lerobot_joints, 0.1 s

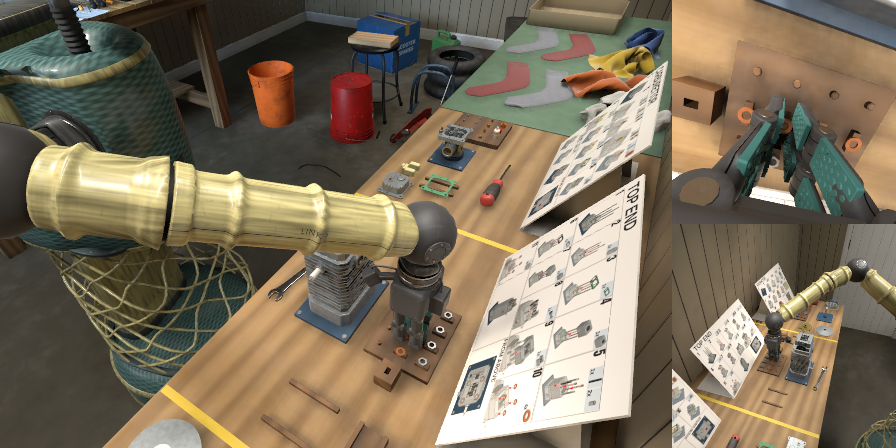R joints 124 33 41 89 -58 -66 50, 835 -249 33, 0 0 -100, 24 97 0, 11. Torso joints 463. Base. Camera 877 -678 655, -27 70 -66, 94 33 -4
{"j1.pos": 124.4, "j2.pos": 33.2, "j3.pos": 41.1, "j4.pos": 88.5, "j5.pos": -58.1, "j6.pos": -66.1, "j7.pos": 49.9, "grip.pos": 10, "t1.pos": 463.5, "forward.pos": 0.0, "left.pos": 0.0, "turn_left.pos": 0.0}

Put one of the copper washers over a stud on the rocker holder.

{"j1.pos": 125.5, "j2.pos": 33.6, "j3.pos": 42.1, "j4.pos": 88.5, "j5.pos": -57.8, "j6.pos": -68.0, "j7.pos": 49.9, "grip.pos": 8, "t1.pos": 463.2, "forward.pos": -0.1, "left.pos": 0.0, "turn_left.pos": 0.0}
